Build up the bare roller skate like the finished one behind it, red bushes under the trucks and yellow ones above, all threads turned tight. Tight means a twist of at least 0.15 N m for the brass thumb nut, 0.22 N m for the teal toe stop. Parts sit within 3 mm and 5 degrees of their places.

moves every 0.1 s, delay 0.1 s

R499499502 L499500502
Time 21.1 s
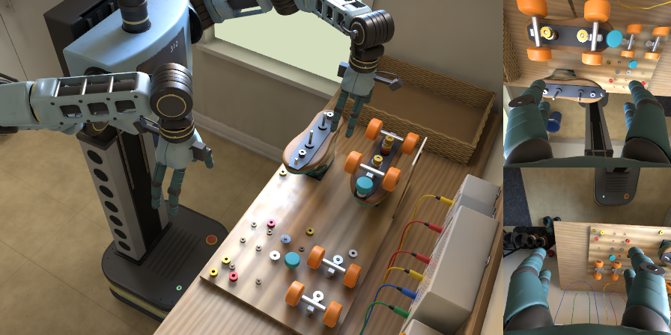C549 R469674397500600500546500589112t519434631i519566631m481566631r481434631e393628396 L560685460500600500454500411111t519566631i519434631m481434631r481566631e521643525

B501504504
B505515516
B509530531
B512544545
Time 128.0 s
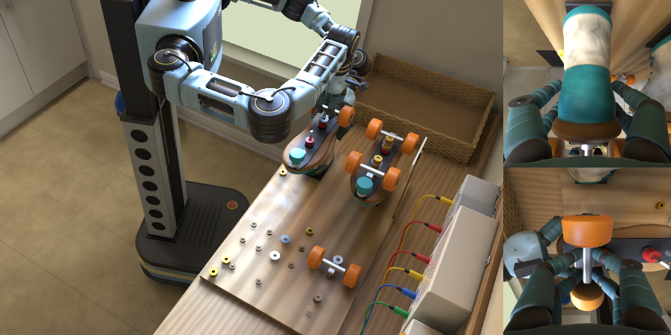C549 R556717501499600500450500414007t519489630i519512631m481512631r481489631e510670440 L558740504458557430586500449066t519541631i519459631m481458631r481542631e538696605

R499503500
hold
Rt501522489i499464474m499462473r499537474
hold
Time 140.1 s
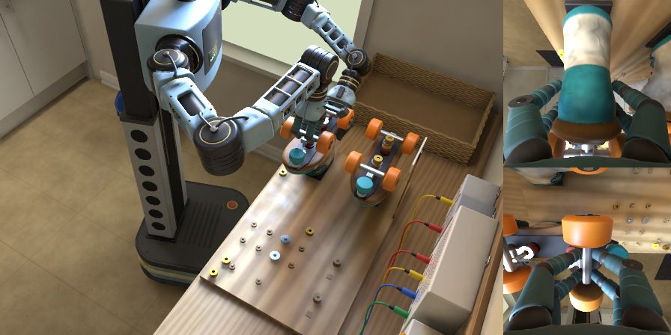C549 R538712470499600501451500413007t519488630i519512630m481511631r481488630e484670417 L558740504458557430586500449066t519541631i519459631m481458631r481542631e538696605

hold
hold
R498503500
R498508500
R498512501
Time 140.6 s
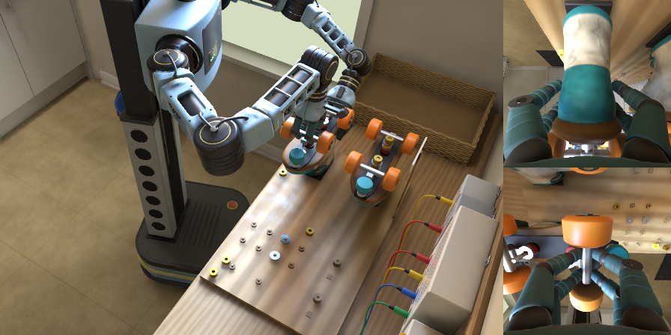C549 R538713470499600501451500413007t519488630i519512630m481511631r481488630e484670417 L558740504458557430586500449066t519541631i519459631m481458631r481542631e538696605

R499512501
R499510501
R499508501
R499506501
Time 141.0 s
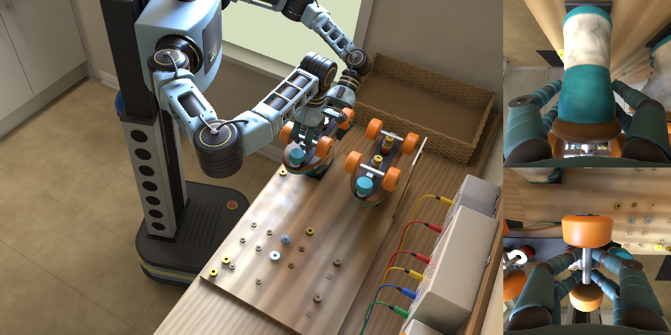C549 R538717470499600501451500413007t519488630i519512630m481511631r481488630e484671416 L558740504458557430586500449066t519541631i519459631m481458631r481542631e538696605

R499504501
R499502501
hold
hold
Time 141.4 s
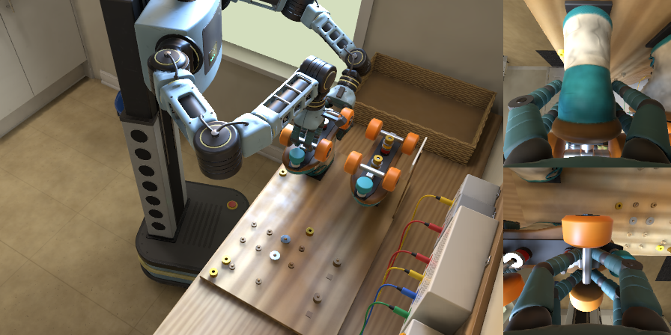C549 R538719470499600501451500413007t519488630i519512630m481511631r481488630e484672416 L558740504458557430586500449066t519541631i519459631m481458631r481542631e538696605

hold
R499500501t500517492i499472484m499471482r499528484
Rt500506498i500490496m500489496r500510496
Rt500499500i500501500m500501500r500499500
Rt500497500i500503500m500503500r500497500
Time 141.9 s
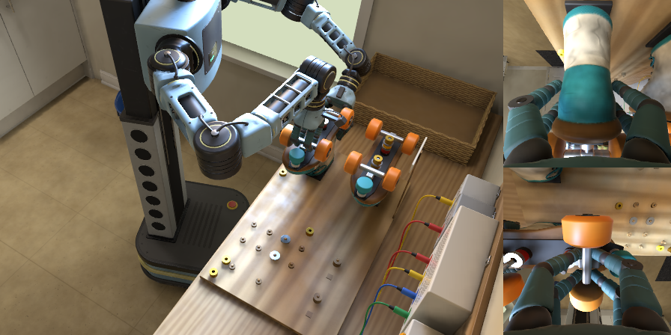C549 R538719470499600501451500413008t519488630i519512630m481511631r481487631e484672416 L558740504458557430586500449066t519541631i519459631m481458631r481542631e538696605

Rt500496500i500504500m500504500r500496500
hold
Rm500504500
Rt500499500i500502500
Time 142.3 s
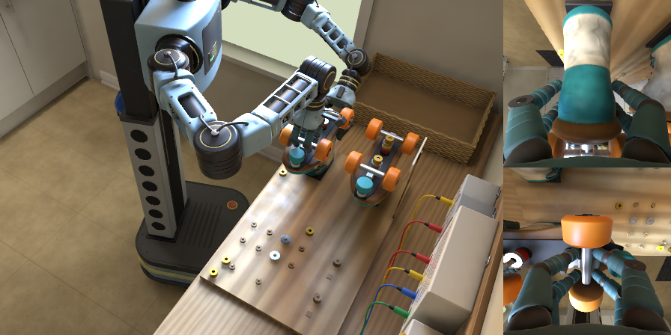C549 R538720470499600501451500413016t519484630i519516631m481515631r481483631e484672416 L558740504458557430586500449066t519541631i519459631m481458631r481542631e538696605

Rt500498500i500502500m500503500r500499500
hold
Rr500499500
R499495501
R499489501
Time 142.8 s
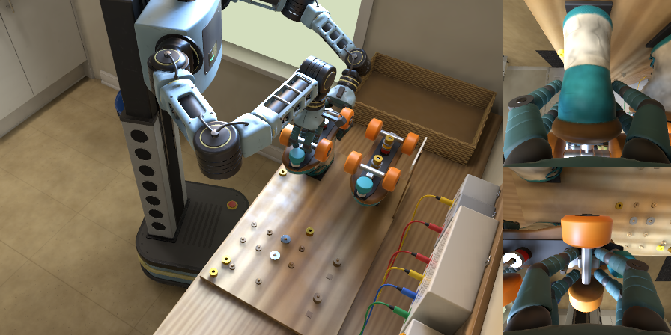C549 R538720470499600501451500413021t519482631i519518631m481518631r481482631e484672416 L558740504458557430586500449066t519541631i519459631m481458631r481542631e538696605

R499474501499502498500
R498459503498504496500
R494445509494510492500
R488440518491515487500e511472509
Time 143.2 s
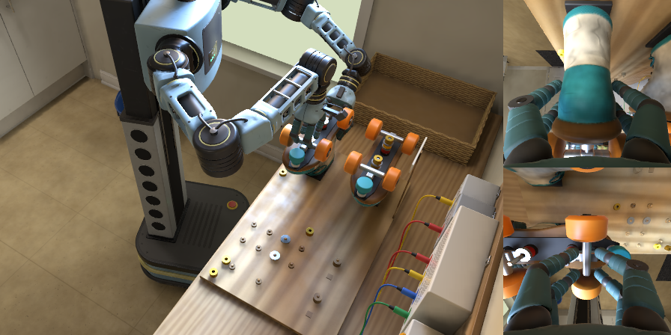C549 R538713470501600500449500414021t519481631i519518631m481519631r481481631e484670416 L558740504458557430586500449066t519541631i519459631m481458631r481542631e538696605

R479453532487520484500e518464516
R473475544485523482500e525457525
R472508547482525482500e533453537
R475535543481525483500e539452551
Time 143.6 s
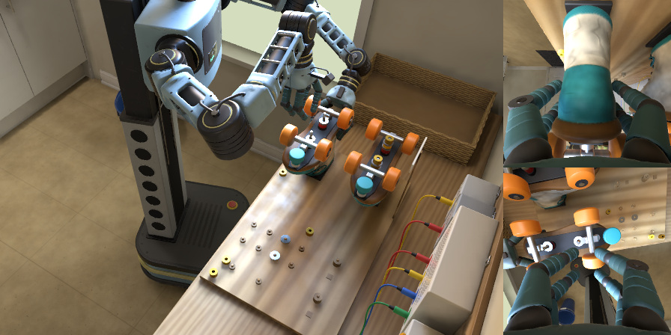C549 R533696478517597485433500426021t519481631i519518631m481519631r481481631e489659421 L558740504458557430586500449066t519541631i519459631m481458631r481542631e538696605

R480555533480525485500e545461564
R484564525480525486500e548473577
R488569519481523488500e548496582
R490572515482520490500
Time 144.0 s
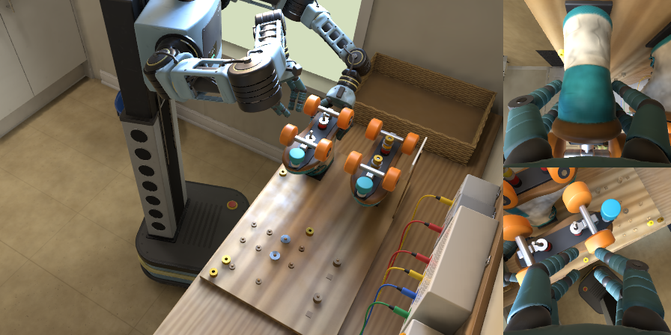C549 R526711490525586456414499449021t519481631i519518631m481519631r481481631e504645441 L558740504458557430586500449066t519541631i519459631m481458631r481542631e538696605

R492575512488514494500
R493577509493508496500
R494576506
R495572504e512552523
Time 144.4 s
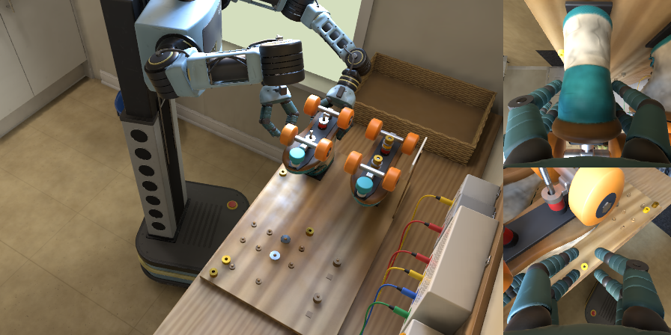C549 R524736494522574437406500467021t519481631i519518631m481519631r481481631e517654464 L558740504458557430586500449066t519541631i519459631m481458631r481542631e538696605

R497561503e507546514
R498547501
R498528501
R498513500
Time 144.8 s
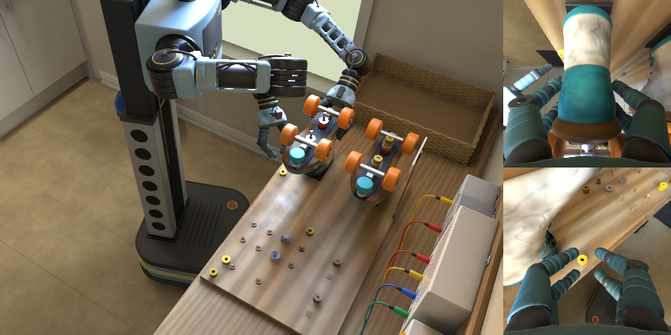C549 R523758495522574436405500467021t519481631i519518631m481519631r481481631e521670472 L558740504458557430586500449066t519541631i519459631m481458631r481542631e538696605

R498504500501500500500
hold
hold
R499499500
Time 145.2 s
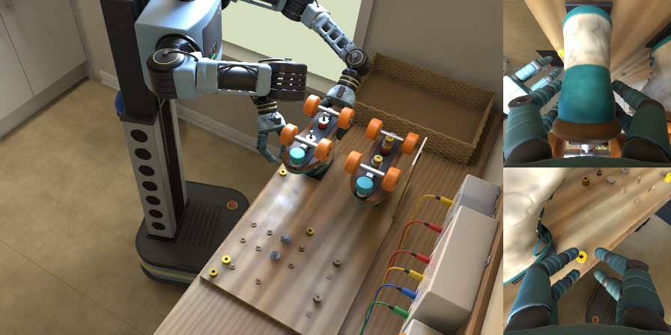C549 R523762495522574437406500467021t519481631i519518631m481519631r481481631e521672472 L558740504458557430586500449066t519541631i519459631m481458631r481542631e538696605

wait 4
R499499499
hold
hold
R499500499
hold
hold
R507505494t500496500i500505500m500504500r500496500
R514511488
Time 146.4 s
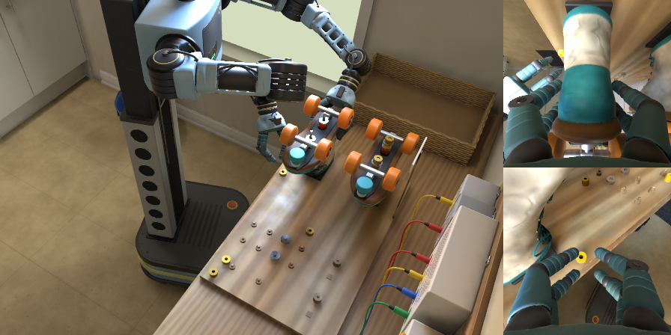C549 R523761495522574437406500467021t519481631i519518631m481519631r481481631e521672472 L558740504458557430586500449066t519541631i519459631m481458631r481542631e538696605

R517515482
R513515480
R508513483
R503511489
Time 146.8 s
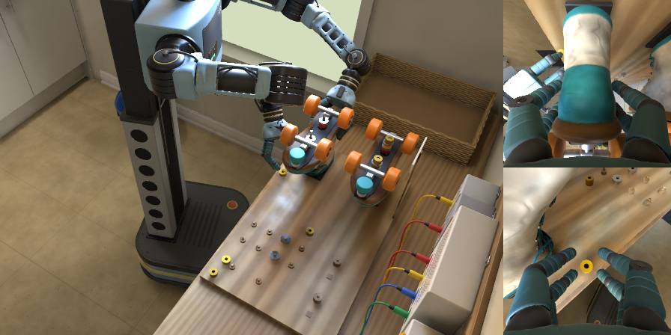C549 R527765491522574437405500467029t519478631i519523631m481522631r481478631e520673469 L558740504458557430586500449066t519541631i519459631m481458631r481542631e538696605

hold
R500503498
hold
hold
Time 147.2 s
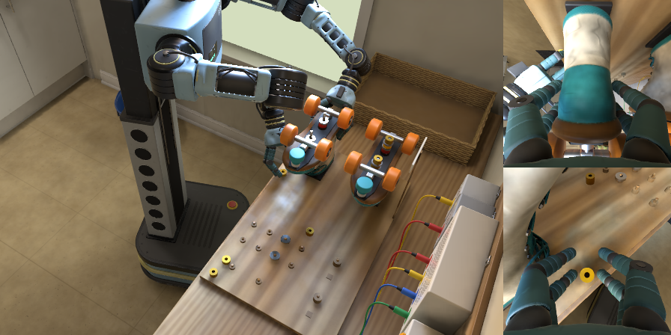C549 R529768487522574437405500467030t519477631i519523631m481523631r481477631e520674468 L558740504458557430586500449066t519541631i519459631m481458631r481542631e538696605

hold
Rm500495500r500504500
Rm500497501r500503501
Rm500497501r500503501
Rm500497501r500503501
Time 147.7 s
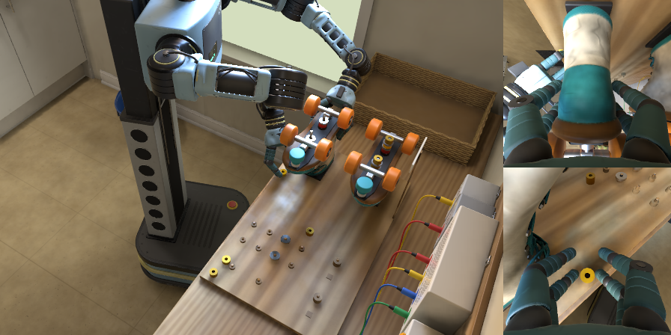C549 R529769487522574437406500467030t519477631i519523631m481520632r481480632e520674467 L558740504458557430586500449066t519541631i519459631m481458631r481542631e538696605

Rm500496501r500503501
Rm500495500r500504500
Rm500495499r500505500
Rm500494499
Rm500494499r500505500
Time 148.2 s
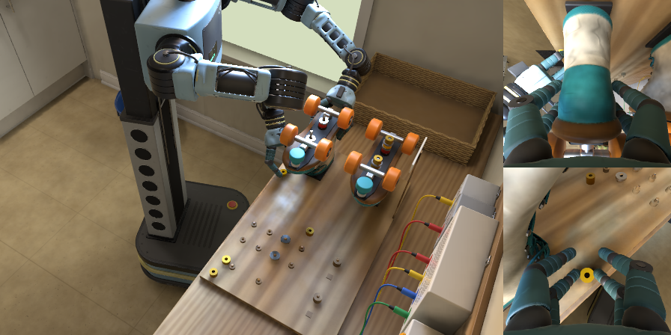C549 R529769487522574437406500467030t519477631i519523631m481517633r481482633e520674467 L558740504458557430586500449066t519541631i519459631m481458631r481542631e538696605

Rr500506499
hold
hold
R498496502
R496491506
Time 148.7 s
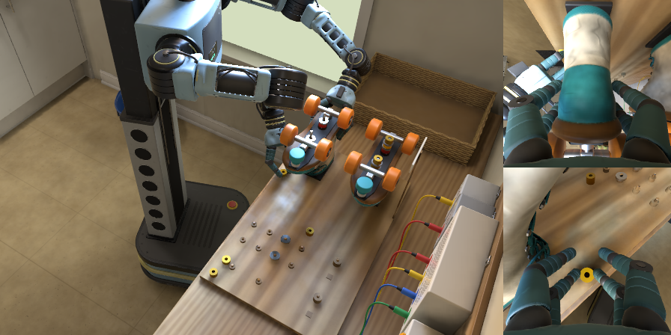C549 R529768487522574437406500467030t519477631i519523631m481516633r481482633e520674467 L558740504458557430586500449066t519541631i519459631m481458631r481542631e538696605

R490484514
R483477522
R476465524500502501500
R473452522499504501500
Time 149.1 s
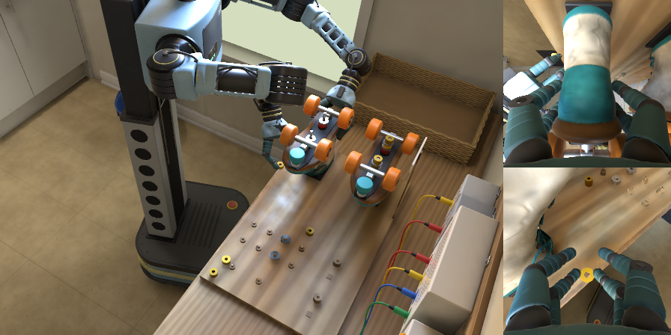C549 R525763492522574437406501467030t519477631i519523631m481517633r481482633e520673469 L558740504458557430586500449066t519541631i519459631m481458631r481542631e538696605

R479438515499506500500
R489428509499508500500e494453496
R501424504500510500500e487436497
R510423501500512501500e480428498
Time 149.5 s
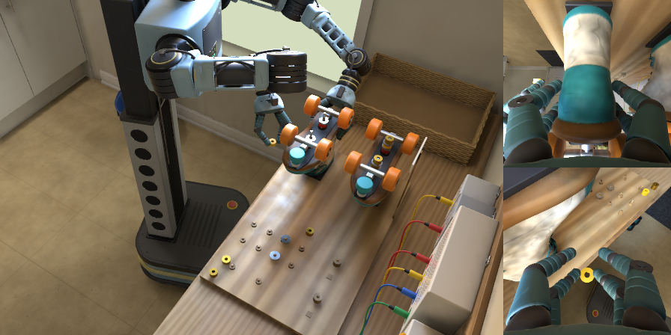C549 R519742497518574436404500473030t519477631i519523631m481517633r481482633e520663470 L558740504458557430586500449066t519541631i519459631m481458631r481542631e538696605

R520425499499512501500e476434496
R529428496499513500500e473443497
R541436493499512500500e478459496
R551445490500512500500e482471501
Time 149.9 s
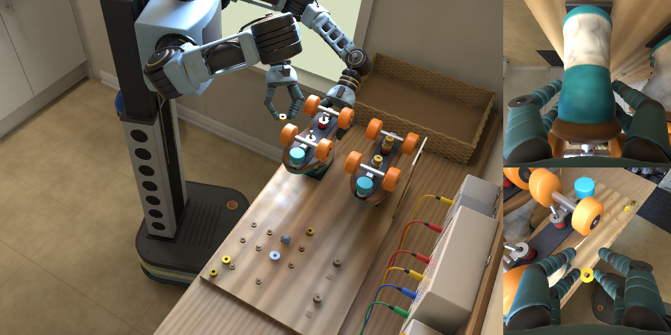C549 R526718497509574434401500487030t519477631i519523631m481517633r481482633e513641468 L558740504458557430586500449066t519541631i519459631m481458631r481542631e538696605

R559461488500510500500e491485507
R562476486500508500500e500498511
R551491488499505499500
R536501491499503499500
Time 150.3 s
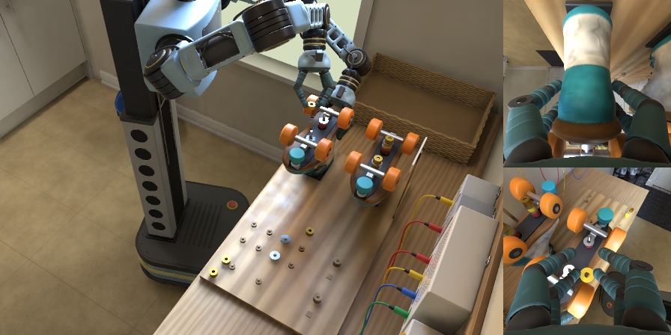C549 R545705493500575433400499499030t519477631i519523631m481517633r481482633e508634469 L558740504458557430586500449066t519541631i519459631m481458631r481542631e538696605

R519507495
R507508498
R501505499
hold
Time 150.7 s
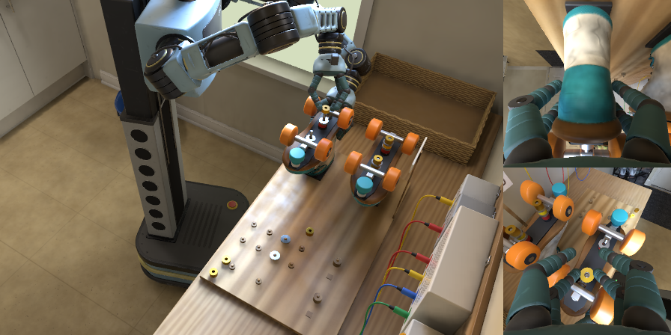C549 R552707492499574433400499501030t519477631i519523631m481517633r481482633e511637472 L558740504458557430586500449066t519541631i519459631m481458631r481542631e538696605

hold
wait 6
R499501500
R499503501
R499505501
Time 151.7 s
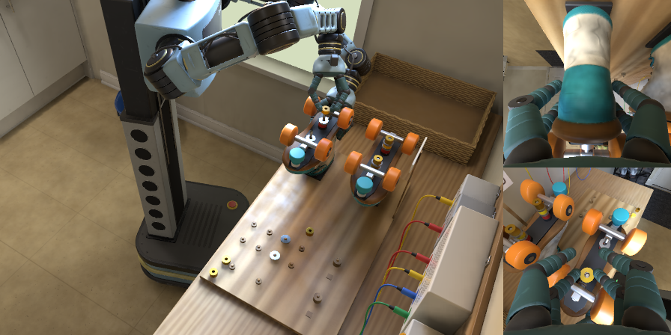C549 R553708492499574433400500501030t519477631i519523631m481517633r481482633e511637472 L558740504458557430586500449066t519541631i519459631m481458631r481542631e538696605

R499505500
R499505500
R498504499
hold
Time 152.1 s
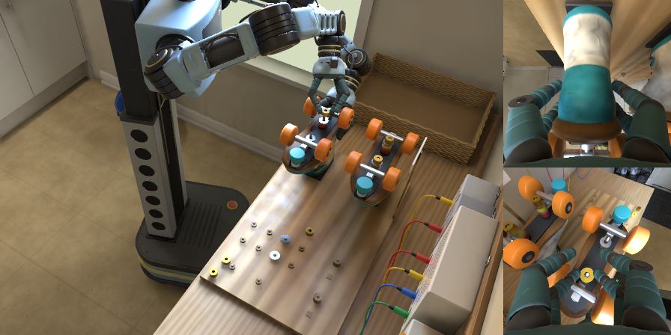C549 R553710492499574433400500501030t519477631i519523631m481517633r481482633e511638472 L558740504458557430586500449066t519541631i519459631m481458631r481542631e538696605

hold
R499500500
hold
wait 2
R499507500
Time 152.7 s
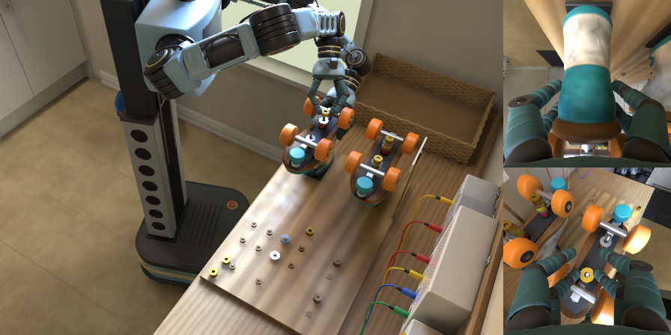C549 R553710492499574433400500501030t519477631i519523631m481517633r481482633e512638472 L558740504458557430586500449066t519541631i519459631m481458631r481542631e538696605

R499514499
R499516499
R499513500
R498507500
